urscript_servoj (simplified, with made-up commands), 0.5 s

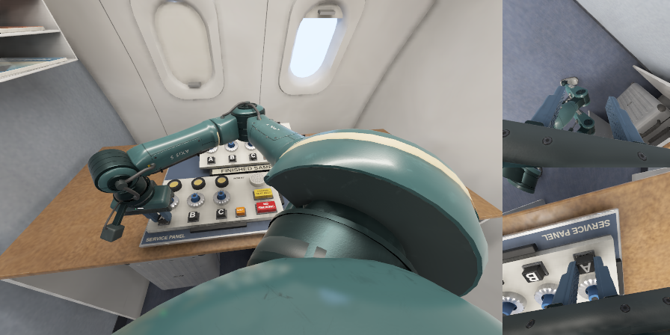R joints 80 38 -86 114 -107 97 -55, 420 -145 68, 11 -13 -98, 76 65 0, 23. L joints 90 110 -70 130 -77 105 88, 239 438 196, 0 0 -100, 92 -40 0, 60. Torso joints 360. Base. Head -57 42. Camera 75 -70 475, 41 -62 -67, -83 -55 0
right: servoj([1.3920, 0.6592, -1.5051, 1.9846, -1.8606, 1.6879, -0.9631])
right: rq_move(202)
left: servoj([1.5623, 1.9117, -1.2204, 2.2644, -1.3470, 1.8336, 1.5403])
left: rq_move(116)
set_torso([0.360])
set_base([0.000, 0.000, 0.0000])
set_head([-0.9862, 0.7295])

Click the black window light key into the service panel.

right: servoj([1.3718, 0.6579, -1.5198, 1.9742, -1.8849, 1.6679, -0.9674])
right: rq_move(255)
left: servoj([1.5610, 1.9071, -1.2206, 2.2617, -1.3478, 1.8342, 1.5421])
set_base([0.000, 0.000, 0.0004])
